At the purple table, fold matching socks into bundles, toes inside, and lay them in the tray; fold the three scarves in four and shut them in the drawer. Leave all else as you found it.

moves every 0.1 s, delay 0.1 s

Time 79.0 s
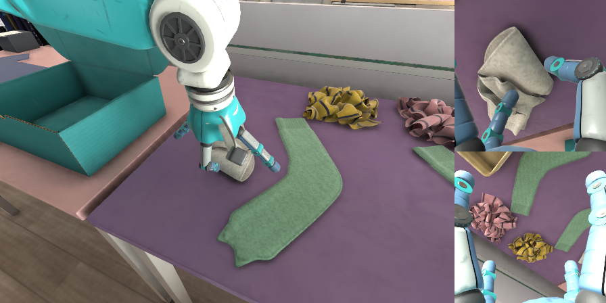C542 R616476293501600500407500537126t500427623i572500623m500572623r428500623e631453229 L496558317509598518458521412042t500528623i596500608m500472623r404500609e421492321 E522542

L501508503t500498500i499500500m500503499r499500500
L501507503t500495499i498500502m500507498r502500502
L501507502t500501501i502500498m500497501r499500499
L500506502
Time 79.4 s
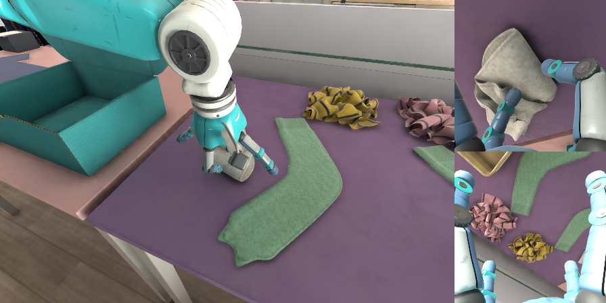C542 R616476293501600500407500537126t500427623i572500623m500572623r428500623e631453229 L497562318509598518458520412033t500524622i595500610m500478622r404500609e422494321 E522542

L500504501
L500504500i503500498
L500504500i503500497m500499501
L500503500
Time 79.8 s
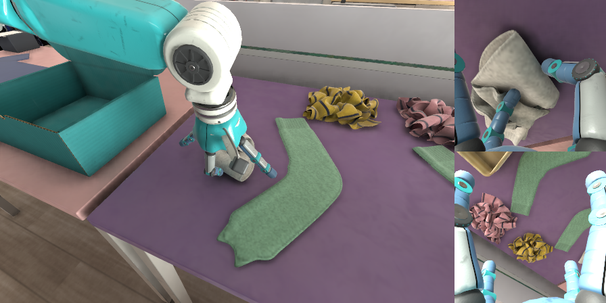C542 R616476293501600500407500537126t500427623i572500623m500572623r428500623e631453229 L497564319509598518458521412036t500525623i594500611m500476623r405500610e422495320 E522542

Li501500499
L500500499
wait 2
Lt500497501m500504500
Lt500496501m500505500
